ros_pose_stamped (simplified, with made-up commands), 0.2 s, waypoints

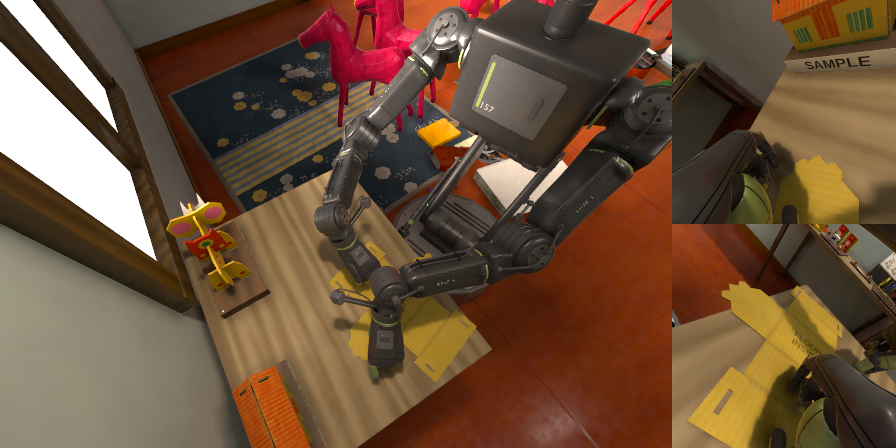R 526 -39 0, 1 -6 -100, -4 100 -6, 27, tips 16 18 106, 16 76 107, 6 44 74, -10 40 66, -22 39 60. L 654 119 12, -6 -5 -100, -74 -67 8, 28, tips 16 -17 106, 16 -77 107, 6 -43 74, -10 -40 66, -21 -39 59. Base. Camera 762 165 806, -31 -40 -86, -72 69 -6
right_pose: {position: {x: 0.5261, y: -0.0389, z: -0.0001}, orientation: {x: -0.021, y: 0.999, z: -0.028, w: 0.004}}
right_gripper: {position: 0.0274}
right_thumb: {thumb_x: 0.0160, thumb_y: 0.0176, thumb_z: 0.1063}
right_index: {index_x: 0.0161, index_y: 0.0763, index_z: 0.1074}
right_middle: {middle_x: 0.0060, middle_y: 0.0437, middle_z: 0.0742}
right_ring: {ring_x: -0.0100, ring_y: 0.0402, ring_z: 0.0664}
right_little: {little_x: -0.0216, little_y: 0.0389, little_z: 0.0600}
left_pose: {position: {x: 0.6537, y: 0.1186, z: 0.0117}, orientation: {x: 0.914, y: -0.403, z: -0.018, w: 0.037}}
left_gripper: {position: 0.0275}
left_thumb: {thumb_x: 0.0161, thumb_y: -0.0173, thumb_z: 0.1064}
left_index: {index_x: 0.0162, index_y: -0.0766, index_z: 0.1073}
left_middle: {middle_x: 0.0060, middle_y: -0.0431, middle_z: 0.0745}
left_ring: {ring_x: -0.0099, ring_y: -0.0398, ring_z: 0.0661}
left_little: {little_x: -0.0214, little_y: -0.0389, little_z: 0.0594}
base: {forward: 0.0000, left: 0.0000, turn_left: 0.000}

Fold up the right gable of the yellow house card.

right_pose: {position: {x: 0.5261, y: -0.0389, z: -0.0041}, orientation: {x: -0.013, y: 1.000, z: -0.028, w: 0.002}}
right_gripper: {position: 0.0276}
right_thumb: {thumb_x: 0.0159, thumb_y: 0.0175, thumb_z: 0.1063}
right_index: {index_x: 0.0155, index_y: 0.0758, index_z: 0.1070}
right_middle: {middle_x: 0.0060, middle_y: 0.0439, middle_z: 0.0744}
right_ring: {ring_x: -0.0103, ring_y: 0.0401, ring_z: 0.0663}
right_little: {little_x: -0.0214, little_y: 0.0389, little_z: 0.0601}
left_pose: {position: {x: 0.6523, y: 0.1172, z: -0.0023}, orientation: {x: 0.914, y: -0.405, z: -0.012, w: 0.032}}
left_gripper: {position: 0.0283}
left_thumb: {thumb_x: 0.0157, thumb_y: -0.0163, thumb_z: 0.1068}
left_index: {index_x: 0.0161, index_y: -0.0764, index_z: 0.1071}
left_middle: {middle_x: 0.0060, middle_y: -0.0440, middle_z: 0.0744}
left_ring: {ring_x: -0.0099, ring_y: -0.0397, ring_z: 0.0661}
left_little: {little_x: -0.0208, little_y: -0.0391, little_z: 0.0598}
base: {forward: 0.0000, left: 0.0004, turn_left: 0.000}
